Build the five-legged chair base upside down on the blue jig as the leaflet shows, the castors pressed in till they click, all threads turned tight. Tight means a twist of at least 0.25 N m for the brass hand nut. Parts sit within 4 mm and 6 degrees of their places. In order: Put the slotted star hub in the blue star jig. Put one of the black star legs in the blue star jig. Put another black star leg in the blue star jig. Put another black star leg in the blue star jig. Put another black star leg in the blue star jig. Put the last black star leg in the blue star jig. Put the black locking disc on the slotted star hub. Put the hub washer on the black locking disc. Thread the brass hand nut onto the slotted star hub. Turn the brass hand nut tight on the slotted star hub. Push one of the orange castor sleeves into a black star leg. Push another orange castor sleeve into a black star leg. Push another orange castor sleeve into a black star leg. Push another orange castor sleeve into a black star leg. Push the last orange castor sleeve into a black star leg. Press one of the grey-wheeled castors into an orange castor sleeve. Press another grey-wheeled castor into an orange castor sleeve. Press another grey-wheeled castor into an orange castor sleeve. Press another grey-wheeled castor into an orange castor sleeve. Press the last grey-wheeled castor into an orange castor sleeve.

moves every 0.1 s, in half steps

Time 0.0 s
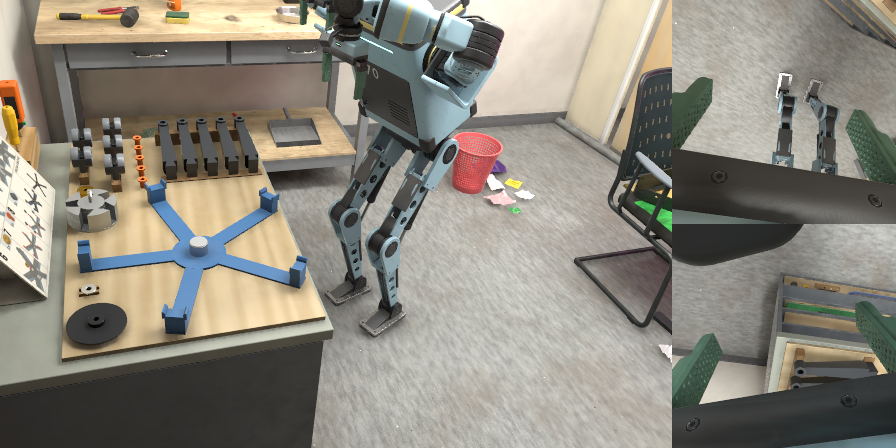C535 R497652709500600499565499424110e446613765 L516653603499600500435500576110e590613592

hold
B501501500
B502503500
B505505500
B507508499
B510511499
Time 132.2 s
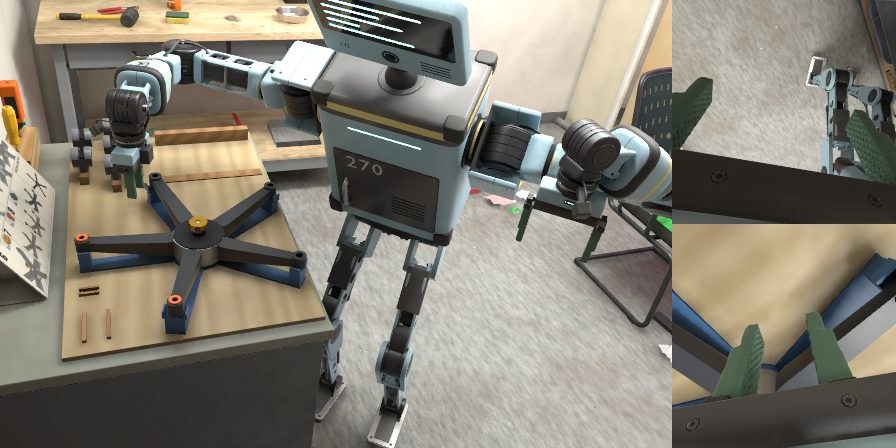C535 R399703552500600499508501600036e413653628 L614666475500600500409500541110e677647502

B463466483
B462465482
B462465482
B464466482
B466468483
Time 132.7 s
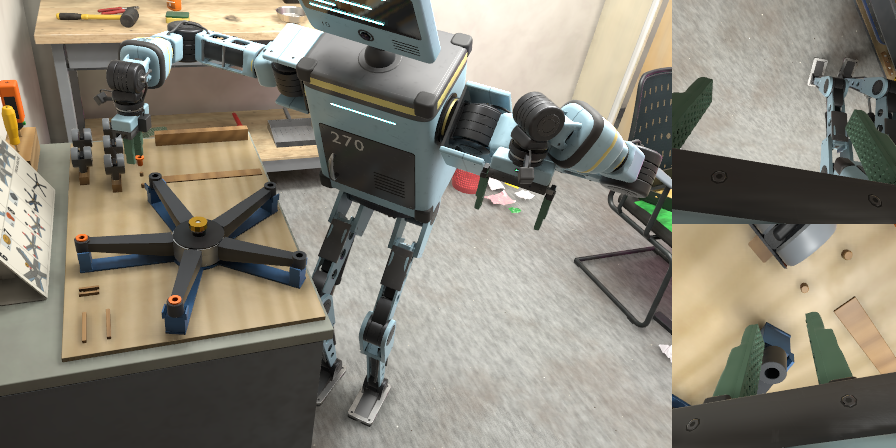C535 R389703589500600498515502599036e408653664 L598666499500600500412500547110e663647521

B469470485
B472474487
B476478488
B481482490
B486487493
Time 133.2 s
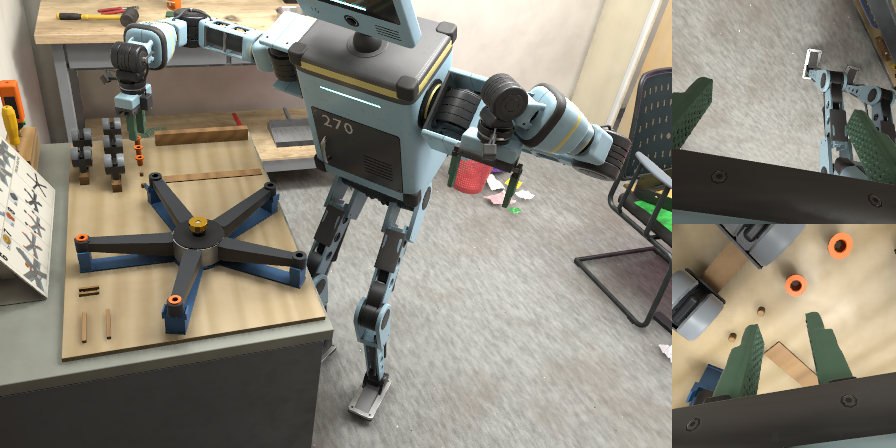C535 R383703617500600498520502598036e406653690 L587666516500600500414500552110e653647534

B492492496
hold
hold
R500520493 B500500500
R500540493
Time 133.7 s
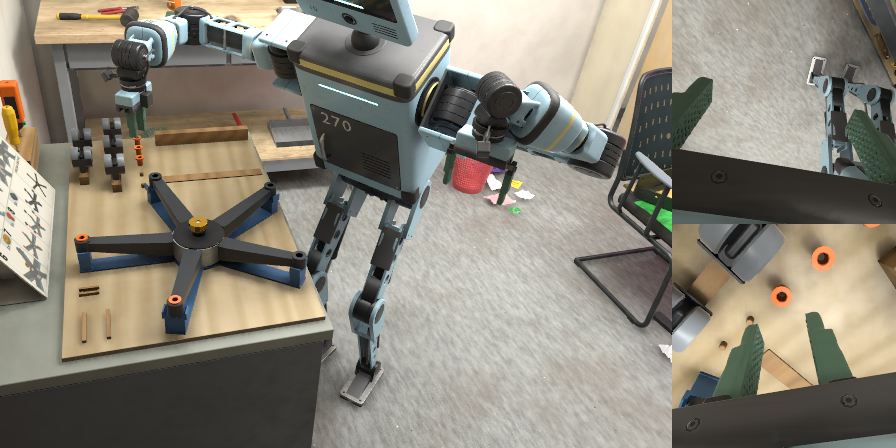C535 R382705619500600499521502598036e406653694 L586666517500600500415500552110e652647536

R498546496
R498538496
R501522496
R501506498502498501500
hold
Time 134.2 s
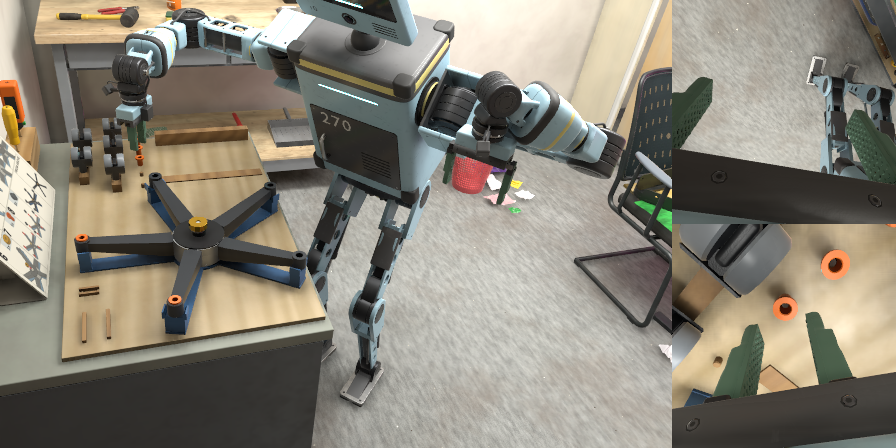C535 R382713619500600499520501598036e405654693 L586666518500600500415500552110e652647537

R500498500500500500500
R500502500
R499520502
R499540502
R500546503
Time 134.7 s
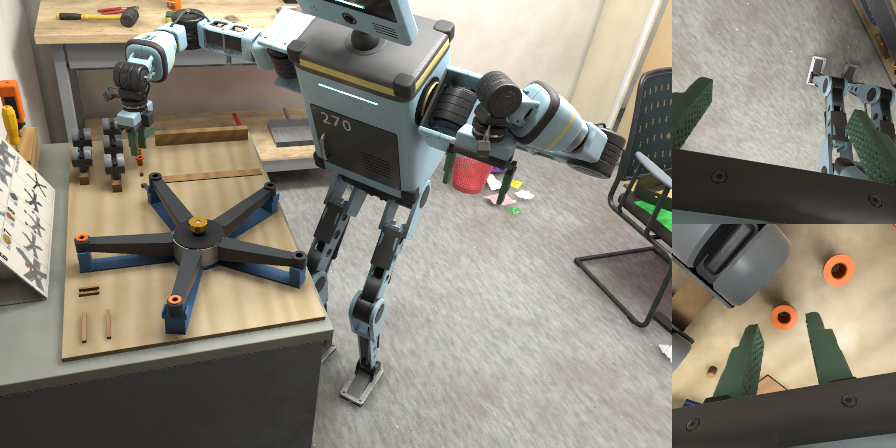C535 R382718619500600499520501598036e405655693 L586666518500600500415500552110e652647537

R499538502
R500524500
hold
hold
R499498502500500500464
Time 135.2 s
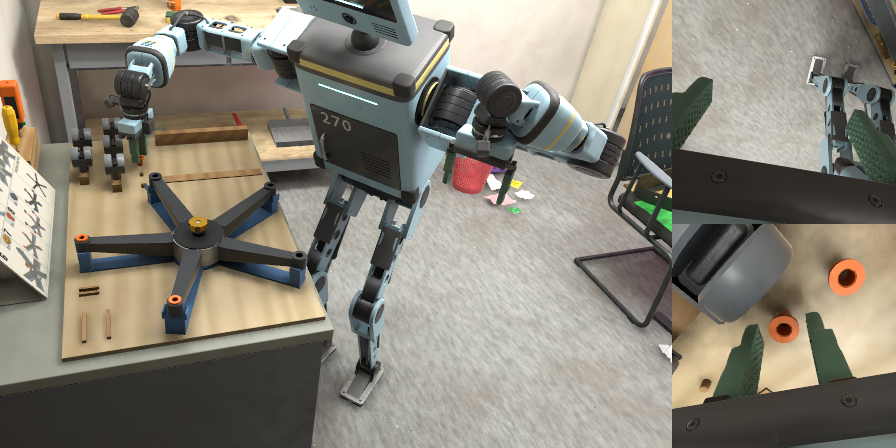C535 R382723619500600499520501598036e405656692 L586666518500600500415500552110e652647537

hold
R500500500
hold
hold
hold
R500474500
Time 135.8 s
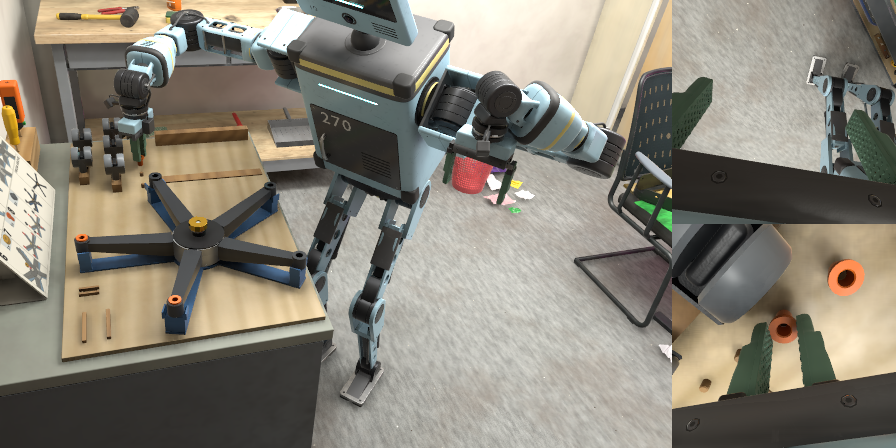C535 R382722619500600499520501598022e405656692 L586666518500600500415500552110e652647537

R502446497
R512428486
R527426472
R550444450
R571468430
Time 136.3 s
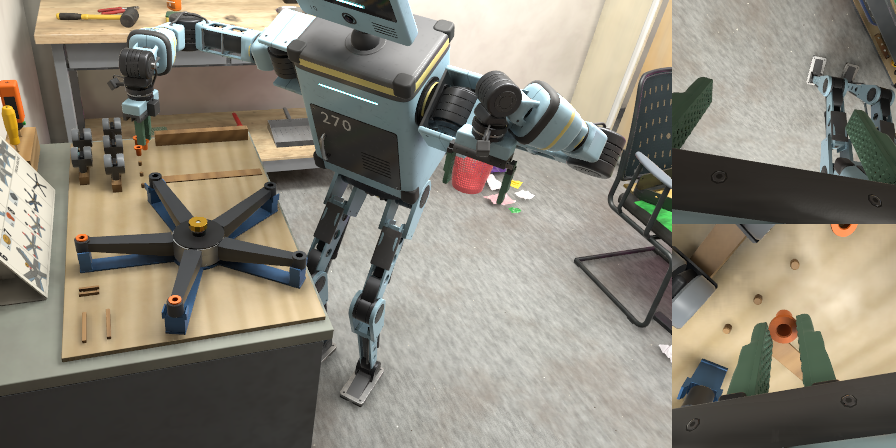C535 R390705611499600499520501598022e403656689 L586666518500600500415500552110e652647537

R583482419
R586488416e475526414
R587488414e478520406
R589488416e484524398
R589490416498500499500e492526389
